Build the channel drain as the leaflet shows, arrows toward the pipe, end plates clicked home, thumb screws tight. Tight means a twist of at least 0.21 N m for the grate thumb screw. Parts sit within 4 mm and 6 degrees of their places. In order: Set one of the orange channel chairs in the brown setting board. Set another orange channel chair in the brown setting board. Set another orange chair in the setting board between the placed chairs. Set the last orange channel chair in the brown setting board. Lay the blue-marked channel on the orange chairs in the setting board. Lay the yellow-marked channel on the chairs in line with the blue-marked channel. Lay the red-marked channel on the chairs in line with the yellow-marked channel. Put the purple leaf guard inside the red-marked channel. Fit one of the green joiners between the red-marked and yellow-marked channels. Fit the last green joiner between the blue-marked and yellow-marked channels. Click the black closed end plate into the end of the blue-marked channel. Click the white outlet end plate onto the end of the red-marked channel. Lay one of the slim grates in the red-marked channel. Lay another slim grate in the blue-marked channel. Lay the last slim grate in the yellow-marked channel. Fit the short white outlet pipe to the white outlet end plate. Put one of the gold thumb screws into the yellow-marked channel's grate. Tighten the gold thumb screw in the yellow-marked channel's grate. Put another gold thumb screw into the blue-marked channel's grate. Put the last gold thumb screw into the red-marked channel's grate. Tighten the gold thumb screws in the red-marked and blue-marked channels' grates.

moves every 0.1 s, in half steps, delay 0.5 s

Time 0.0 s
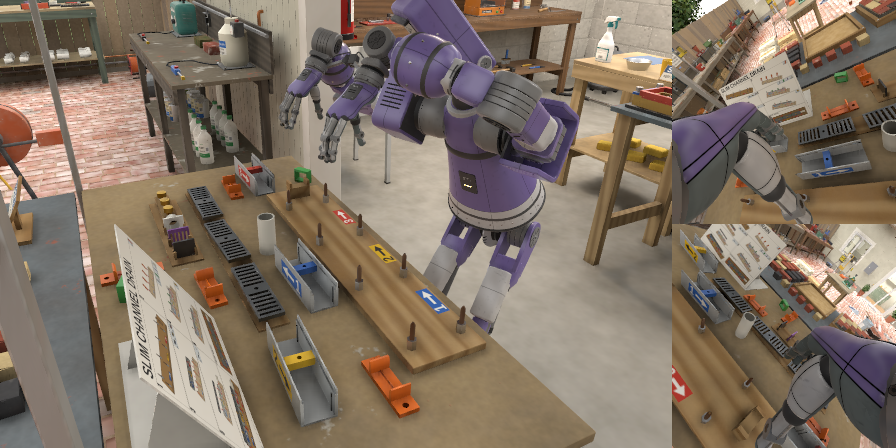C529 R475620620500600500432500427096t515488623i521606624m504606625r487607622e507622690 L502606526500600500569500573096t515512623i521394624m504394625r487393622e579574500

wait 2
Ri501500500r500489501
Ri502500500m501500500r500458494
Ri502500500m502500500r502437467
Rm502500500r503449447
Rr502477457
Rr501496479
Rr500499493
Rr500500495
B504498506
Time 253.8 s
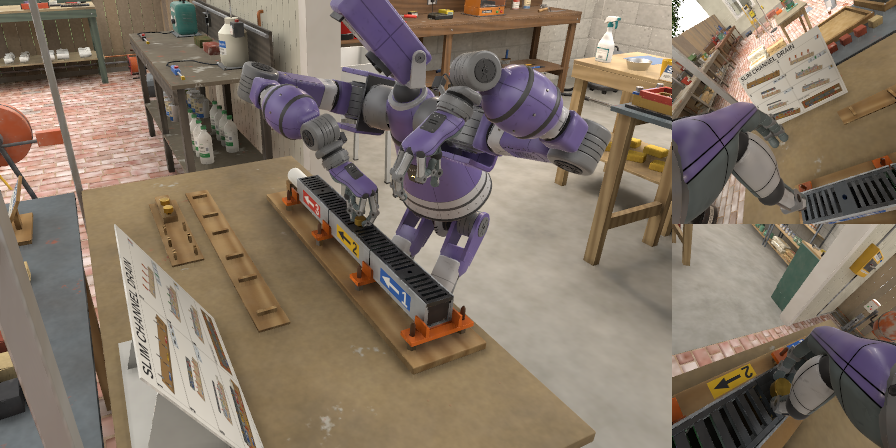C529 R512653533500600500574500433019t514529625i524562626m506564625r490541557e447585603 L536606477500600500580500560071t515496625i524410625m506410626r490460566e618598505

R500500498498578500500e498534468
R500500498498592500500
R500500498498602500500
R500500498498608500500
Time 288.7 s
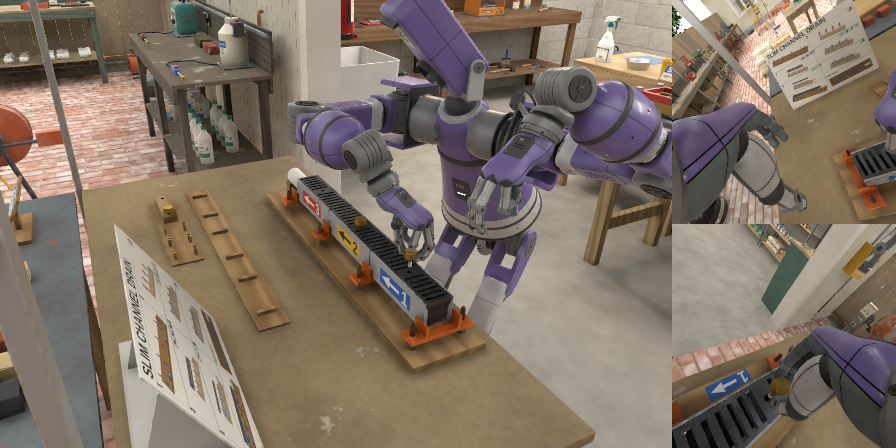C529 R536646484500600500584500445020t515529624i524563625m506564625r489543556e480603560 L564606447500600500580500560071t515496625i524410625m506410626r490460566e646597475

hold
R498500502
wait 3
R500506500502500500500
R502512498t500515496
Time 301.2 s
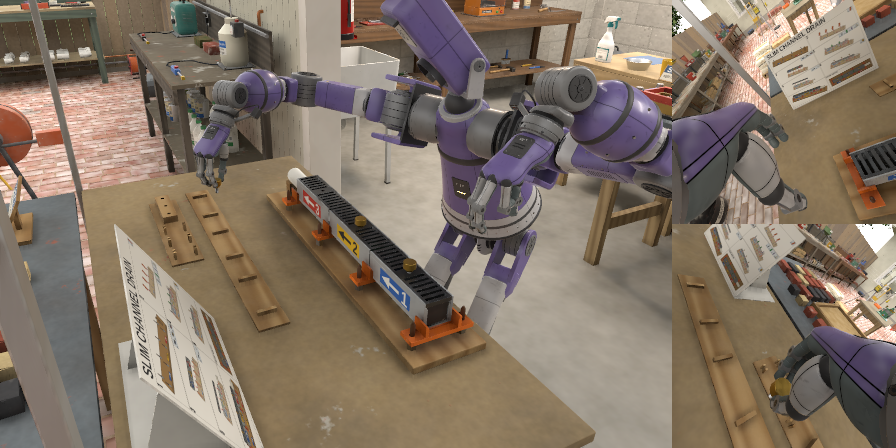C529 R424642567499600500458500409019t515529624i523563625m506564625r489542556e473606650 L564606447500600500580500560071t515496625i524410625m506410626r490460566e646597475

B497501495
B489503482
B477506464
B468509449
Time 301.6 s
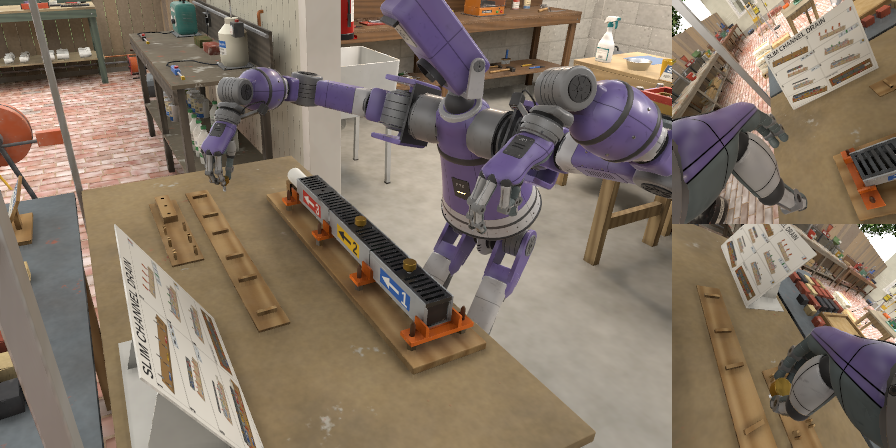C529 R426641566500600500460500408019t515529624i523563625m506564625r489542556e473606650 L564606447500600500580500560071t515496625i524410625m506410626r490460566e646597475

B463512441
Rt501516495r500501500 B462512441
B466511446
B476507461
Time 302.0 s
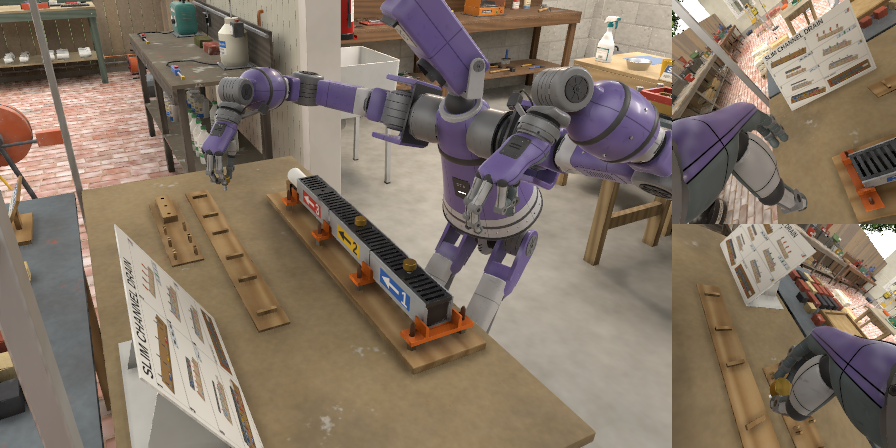C529 R427642573500600500457500410019t515529624i523563625m506564625r489542556e481606658 L561607449500600500582499557071t515496625i524410625m506410626r490460566e644597475

B488503480
hold
hold
hold
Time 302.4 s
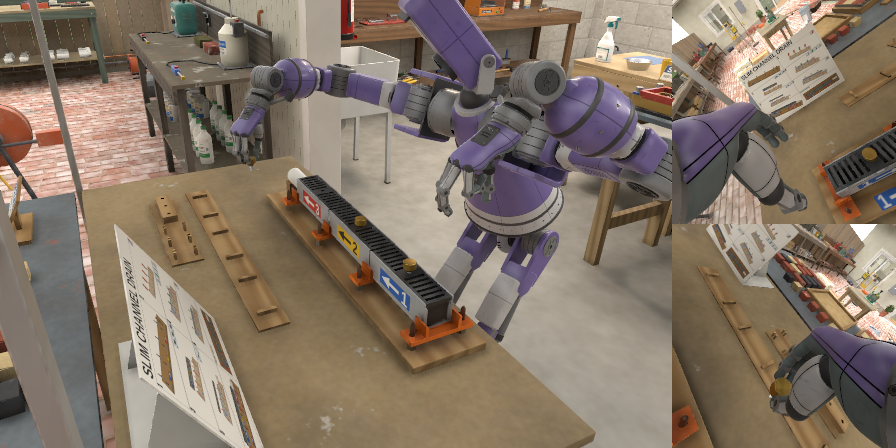C529 R442641609500600500442500418019t515529624i523563625m506564625r489543556e509606683 L553606464500600500591500542071t515496625i524410625m506410626r490460566e638597474

hold
hold
hold
hold
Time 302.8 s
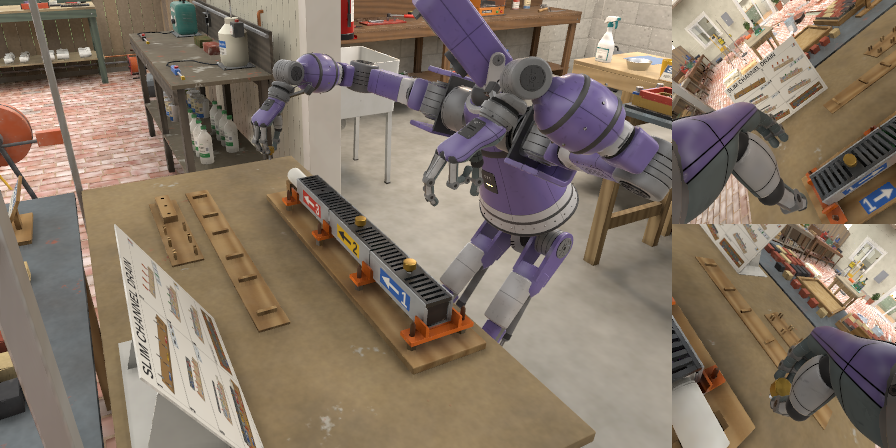C529 R448641619500600500438500422019t514529624i523563625m506564625r489543556e515606688 L550606469500600500593500537071t515496625i524410625m506410626r490460566e637597474

R515500485500494500500
R536500468500486500500
R559500446500472500500
R576500431500460500500
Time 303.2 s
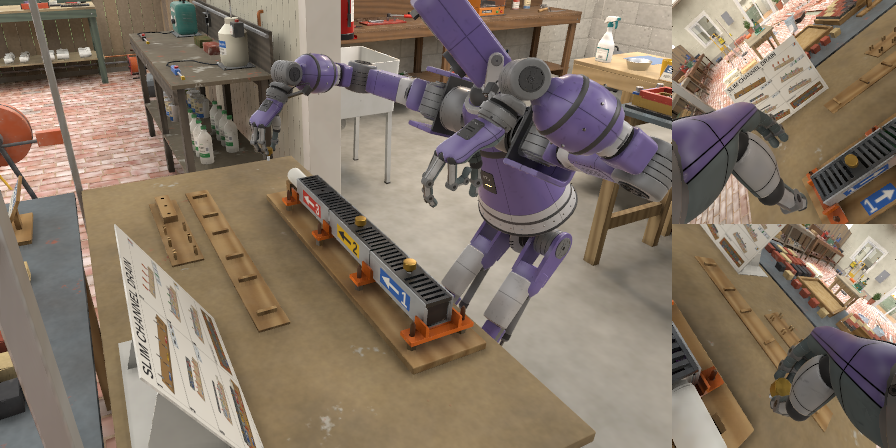C529 R447641619500600500438500422019t514529624i523563625m506564625r489543556e515606688 L550606469500600500593500537071t515496625i524410625m506410626r490460566e637597474

R587498420500446500500
R589498418500438500500
R591500416500428498500e470486464
R589502418500424498500e461482452
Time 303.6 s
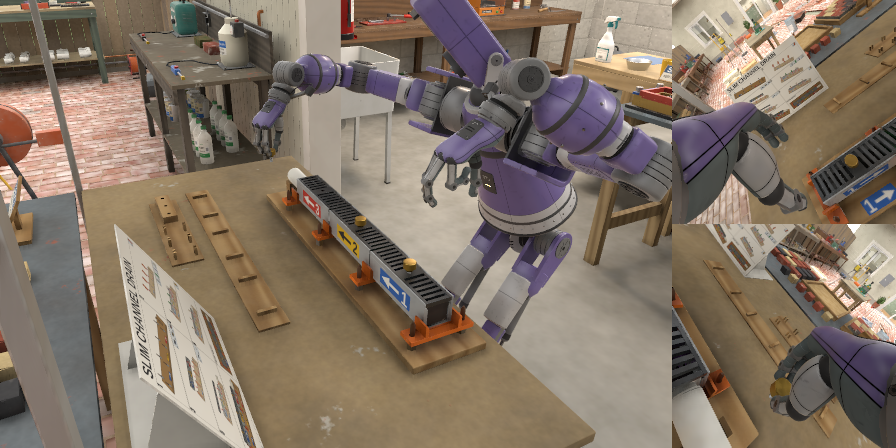C529 R453641615500600500444500417019t514529624i523563625m506564625r489543556e515606688 L550606469500600500593500537071t515496625i524410625m506410626r490460566e637597474

R576508431500430498500e463488452
R561518446500438498500e465494450
R536524468500458498500
R515522485500478500500
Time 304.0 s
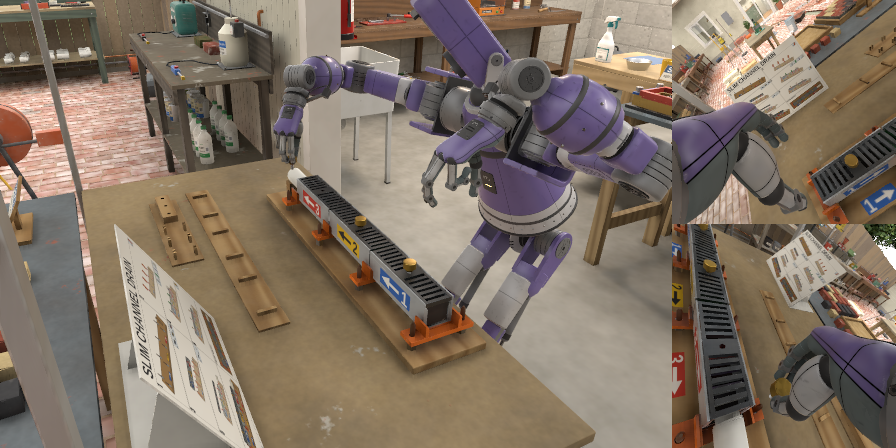C529 R472641597499600500483500402019t514529624i523563625m506564625r489543556e510604682 L550606469500600500593500537071t515496625i524410625m506410626r490460566e637597474

R504514496
R500504500498498500500
hold
hold
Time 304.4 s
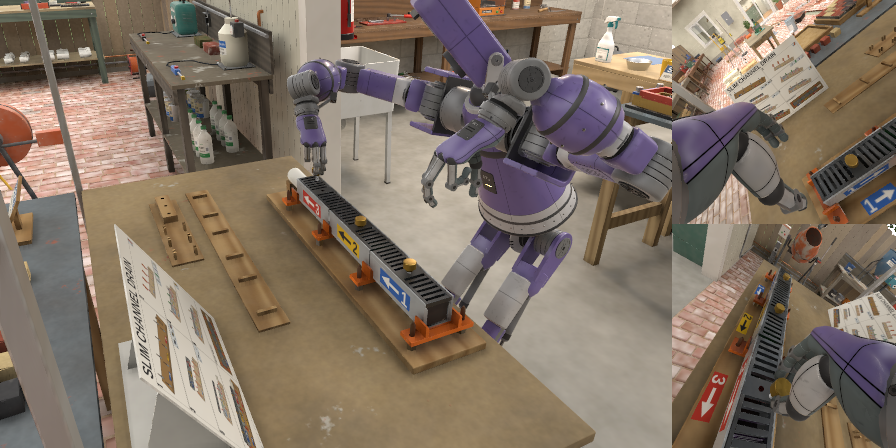C529 R487644584500600500531500405019t514529624i523563625m506564625r489543556e503603673 L550607468500600500593500537071t515496625i524410625m506410626r490460566e637597474

R500506502502502498500
R500510502
R500512502
R500510500
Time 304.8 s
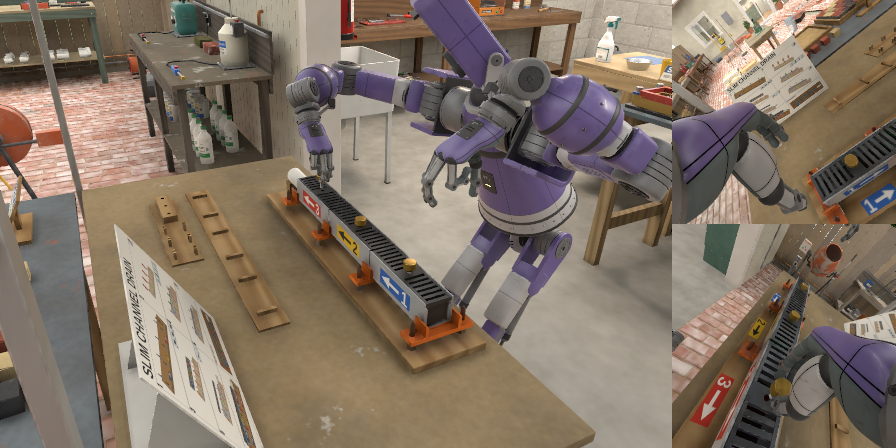C529 R488646583499600500537500407019t514529624i523563625m506564625r489543556e503603672 L550606469500600500593500537071t515496625i524410625m506410626r490460566e637597474

R500508500
R502506500
R500504500
R500502500
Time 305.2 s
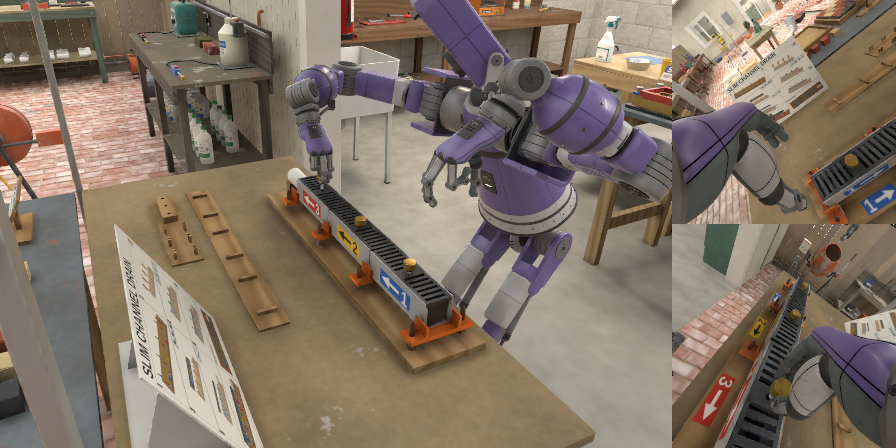C529 R488648583500600500536500407019t514529624i523563625m506564625r489543556e503604672 L550606468500600500593500537071t515496625i524410625m506410626r490460566e637597474

hold
hold
R500504500 L493516508500494500500t500496500i499506500m500506500
R500506500 L481538519500484500500t500490500i499511500m500511500
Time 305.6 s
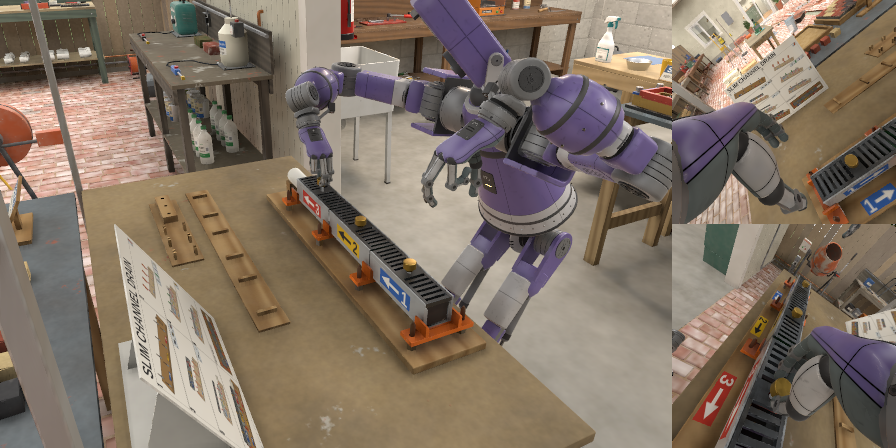C529 R488649583500600500536500407019t514529624i523563625m506564625r489543556e503604673 L550606468500600500593500537071t515496625i524410625m506410626r490460566e637597474

R500508500 L468562532500464500500t500490500i500512500m500512500
R500508500 L459578543500442500500t500490500i500512500m500512500
L455586547500428500500t500491500i500505500m500506500
R500504500500502500500 L457584545500424500500t500492500i500505500m500506500e416486495
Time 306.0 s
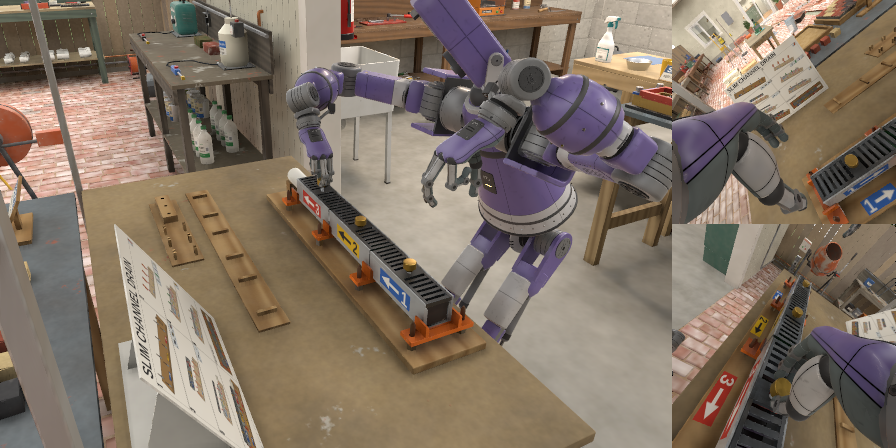C529 R488650583500600500536500407019t514529624i523563625m506564625r489543556e503605672 L550608469500600500592500539070t515496625i524411625m506411626r490460566e637597474

R500502500500516500500 L464578536500430502500t500499499m500502499
R500500500500534500500 L474570528498438502500t500495499i500506500m500506499r500500498
R498502500500558500500e520496531 L485552515500460500500t499500500i500501500m500501500r500500501
R498502500500580500500 L492534506500480500500t500495500i500501500m500502500r500500499
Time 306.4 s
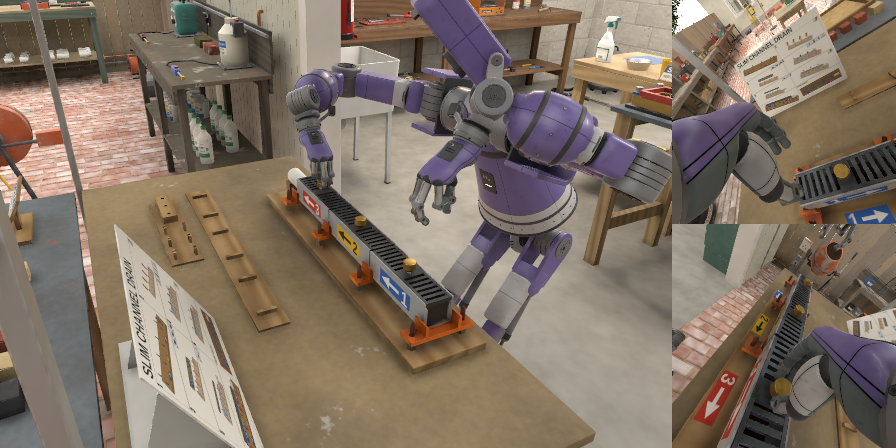C529 R488652583501600501536500407019t514529624i523563625m506564625r489543556e503605672 L542623477501600500571499571043t515483625i524425625m506426626r490460566e628597473

R500502500500590502500 L498518502t500501500i500499500m500498500r500500501
R500502500500590500500 L500508500t500499500
R500502500500594500500e497486492
R500502500500598500500
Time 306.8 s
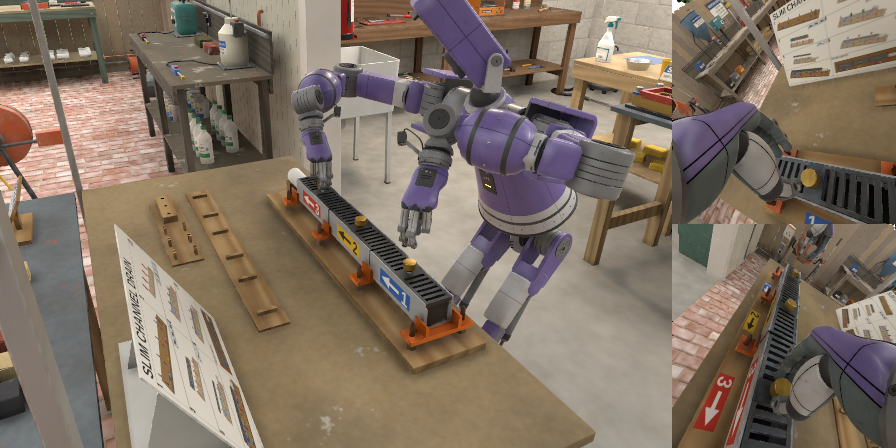C529 R488652583501600501512501401019t514529624i523562625m506564625r489543556e505605676 L536638483500600500535500594033t515478624i524430625m506430625r490460565e612597473

R500502500500598500500
R498502498500602500500
R498502498502604500500e452470407
R498502498502606500500
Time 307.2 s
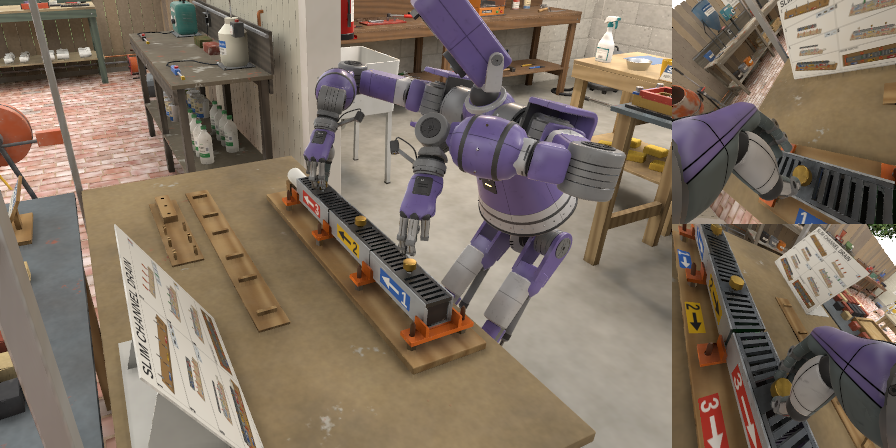C529 R488652583501600500448501415019t513529624i523562625m506564625r489543556e507604679 L535641483500600500532500595034t515478624i524429625m506429625r490460566e611597473

R498502500502604500500t504517496e463476392
R500502500502602500500e477460393
R500502500504584500500e490448412
R500500500504546500500
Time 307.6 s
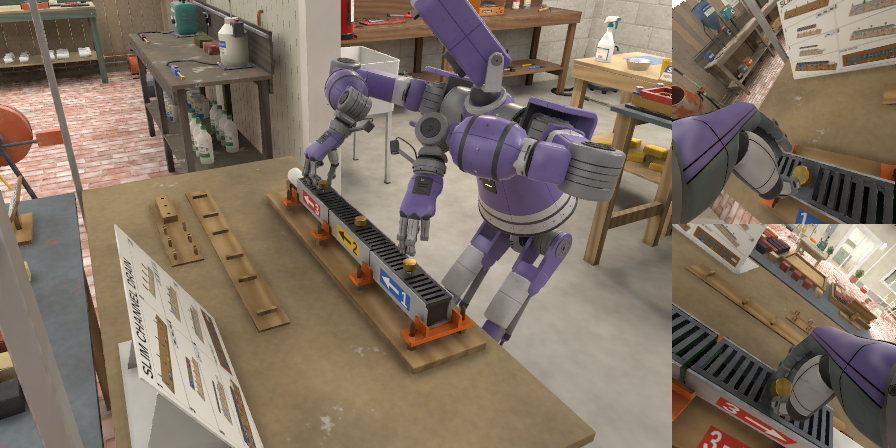C529 R488652583501600499404501473019t513529624i523562625m506564625r489543556e499599665 L535641484500600500532500595034t515477624i524429625m506428625r490460566e611597473

hold
hold
hold
R500500500500496500500t502509498i499495499m500496499e504490500 L500510502500492500500
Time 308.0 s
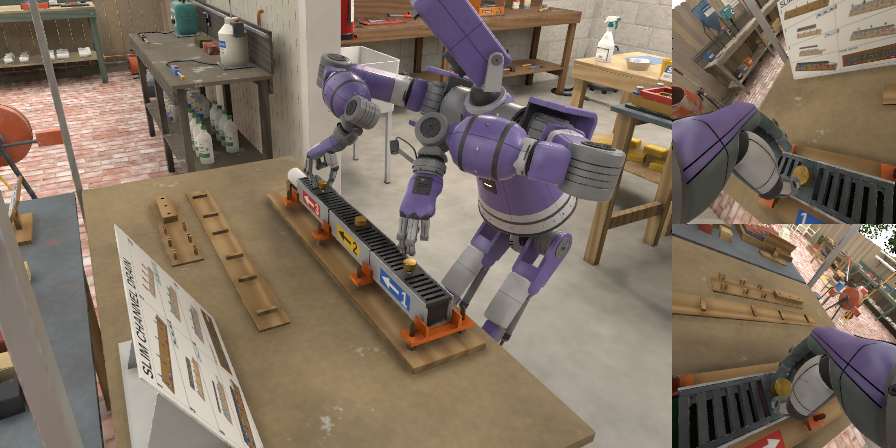C529 R487652583500600500409500542019t513529624i523562625m506564625r489543556e494591644 L535641483500600500532500595034t515477624i524429625m506428625r490460566e611597473

R500500500500490500500t500501500i500499500m500499500e505488508 L500520504500486500500
R500500500500478500500t500499500i500501500m500501500e505492518 L500522502500484500500
R500500500500462500500t499499500i500501500m500502500 L500522500500484502500
R500500500500432498500t500498500i500502500m500502500 L500522500502484500500
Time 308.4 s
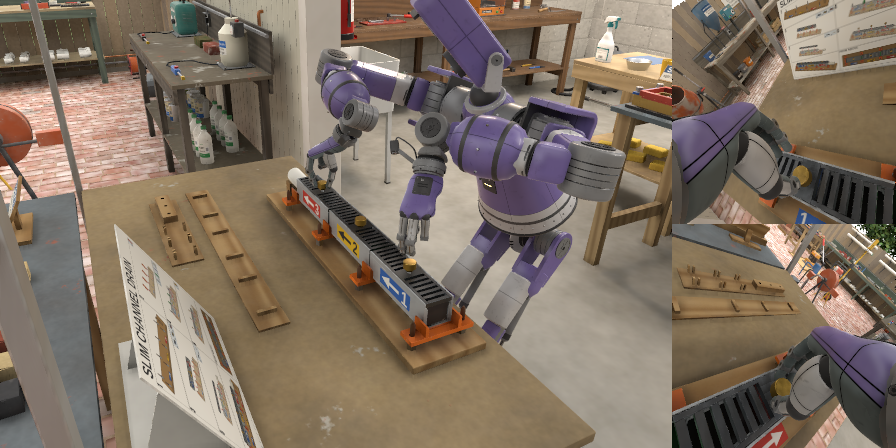C529 R487652583500600500412500547019t514529624i523562625m506564625r489543556e494590643 L535641483500600500532500595034t515477624i524429625m506428625r490460566e611597473

R500500500500404498500t499498500i500502500m500503500e524518597 L500520502500484500500
R500500500498390500500t500496500i500503500m500503500 L500518502500484500500
R502500500498388500500m500502500 L500518500500486500500
R502500500498390500500t501499500i500503500r500498504 L500516500500486500500
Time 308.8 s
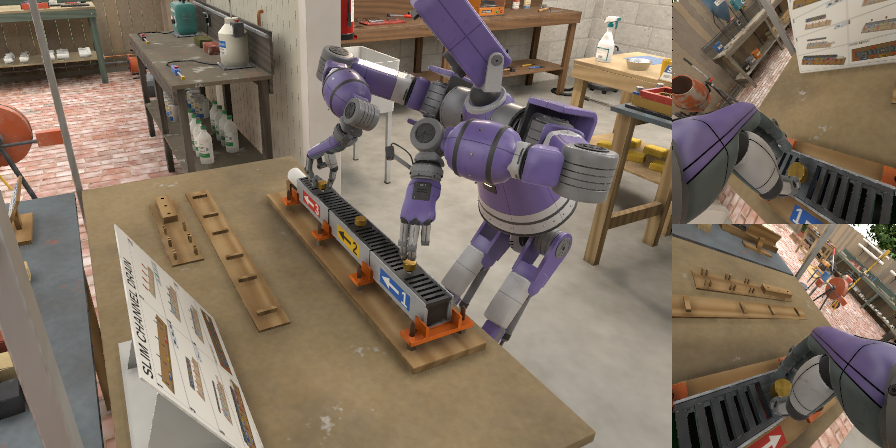C529 R487652583500600500405500532023t514526625i524564625m506566625r489543556e496588646 L535645484500600500521500598034t515477624i524429625m506428625r490460566e608599473

R500500500498396500500r500497506e541532574 L500512500500486500500e486484505
R498498502498406498500i500502500m500501500r501497507 L500508500500488500500
R498498500498412498500r500499506 L500506498500488500500e490486507
R500500500498412498500r500500504 L500506500500488500500
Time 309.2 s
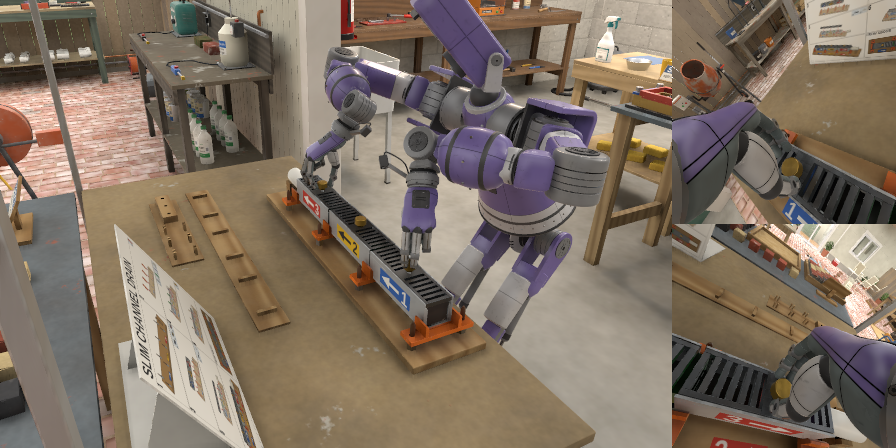C529 R488652583501600501409501458030t514523625i524567626m506569625r489543556e502595668 L535649484500600500509500600034t515477624i524429625m506428625r490460566e605600473

R498500500498412500500
R498500500498412500500r500500501e482500475 L500502500
R500500500500406500500
R500498500500396500500e462492438
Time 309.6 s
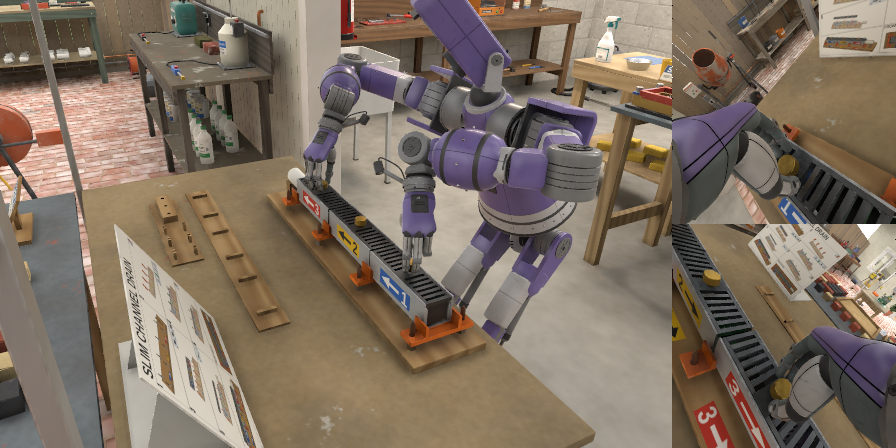C529 R488652583501600501460501408031t514523625i524569626m506570625r490540563e508600679 L536651484500600500500500600034t515477624i524429625m506428625r490460566e602598474

R500500500498388498500
R500500500498388498500
R502500500500388500500e462498406
R502500500500386502500
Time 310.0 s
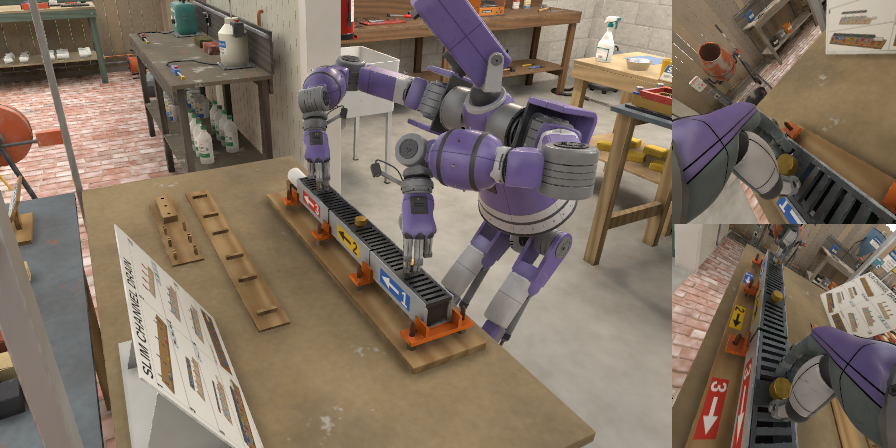C529 R488652583500600501525501403031t514523625i524569626m506570625r490540565e504600674 L536652484499600500497500600034t515477624i524429625m506428625r490460566e601598474

R500500500500384500500e476494401
R500502500502384500500
R500502500502388502500e489488419
R500500500500388502500e501458426 Le502498500
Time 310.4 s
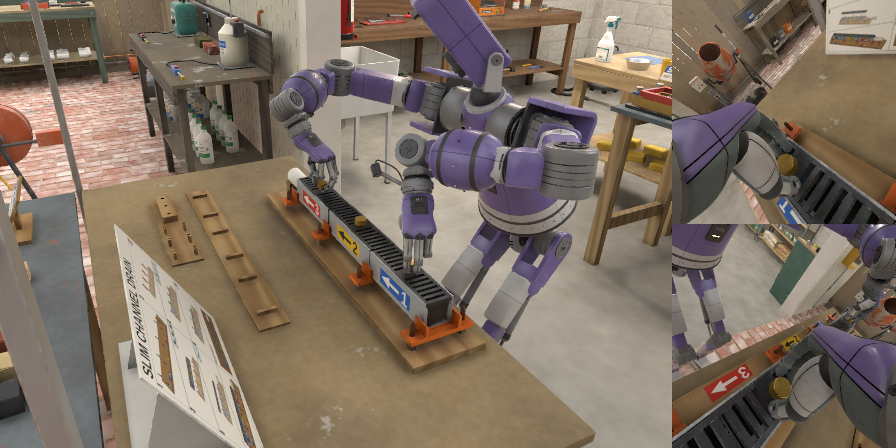C529 R488652583501600500588499453031t514523625i524569626m506570625r490540565e496600656 L535652484499600500497500600034t515477624i524429625m506428625r490460566e601598474

R498498502502410502500e507454447
R498498502502456502500
hold
hold
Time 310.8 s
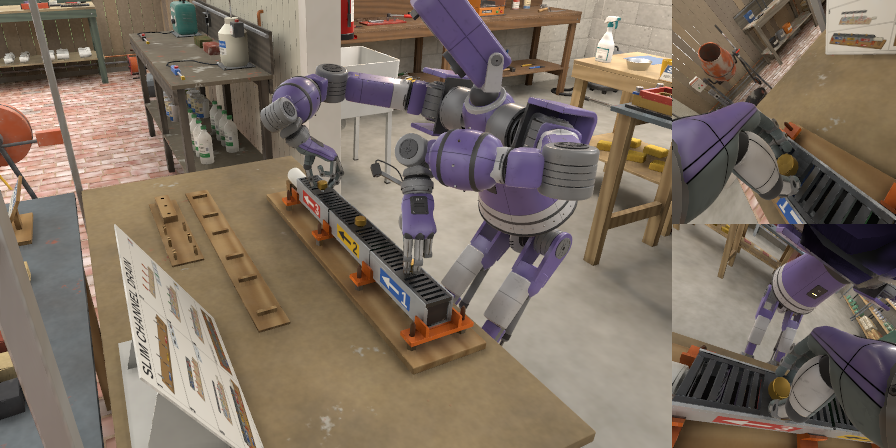C529 R488652583501600499594499535031t514523625i524569626m506570625r490540565e492599637 L535652484499600500497500600034t515477624i524429625m506428625r490460566e601598474

hold
R502502500500502502500t501506500i500494500m500495500 L500500498500502498500t500495500i500505500m500504500e498492502
R500502500500506502500 L500500500500504498500e502484502
R500500502500506502500t501506500i500494500m500495500 L500500500500506500500t500495500i500505500m500504500e506484502
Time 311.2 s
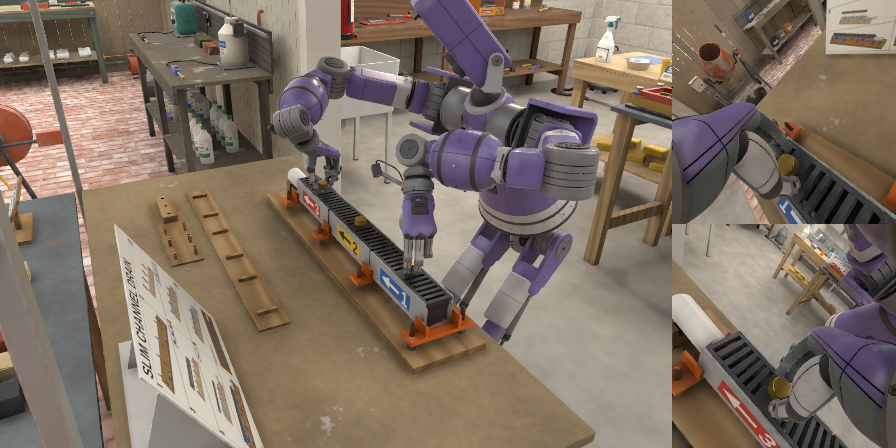C529 R488652583501600500572499569031t514523625i524569626m506570625r490540565e493593630 L536652484499600500497500600034t515477624i524429625m506428625r490460566e601598474

R500500500500506500500t500500499i500499500m501495500 L500500500500506500500t500496500i500506500m500504500e504488502
R500500500500508500500m501495500 L500500500500508500500t500501500i500505500m500504500
R500500500500512500500t500503499i500497499m500500499 L500500500500512500500i500506500m500504501
R500500500500520500500t501510498i499493498m499497498r500500499 L500502500502520500500t500498499i500502499m500499500
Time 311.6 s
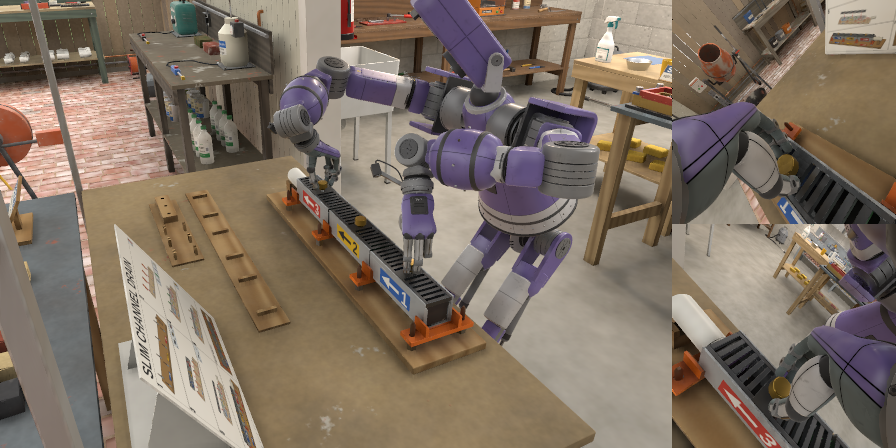C529 R488652583500600500573500568024t515527625i524566626m506566625r490540565e493593631 L536652484500600500498500600027t515474624i524433626m506431625r490460566e601596475

R498500500500534500500t502516497i499492498m499495497r500500497 L500500500502534500500t500491498i499504498m500502499r500500499
R500500500500564500500t502513497e502500534 L500500502500564500500t501484496i499507497m500505497r500500497
R502500500500592500500r500500497 L500500500500592500500t501482495i498509497m500508497
R502500500500606500500t503514497i498492498m500494498r500500497e509502574 L502500500500606500500r500500497
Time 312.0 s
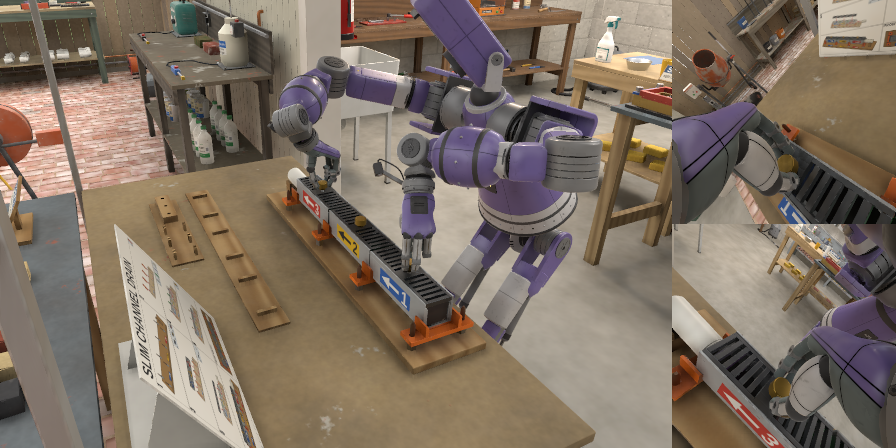C529 R488652583500600500577500563023t515526624i524565626m507564626r490540565e493593632 L536652484500600500505500600023t515474625i524437626m506435625r490460566e603595475

R502502500500606500500t503516496i498491498m500493498 L502500500500606502500r500500497
R500502500498604500500t504517495i498490497r500501497e522504593 L502500500502604502500i499508498
R500500500498600500500r500501497 L502500498502598502500r500500497
R500502500500598500500t503518495e531500584 L500500498500596502500t499484495
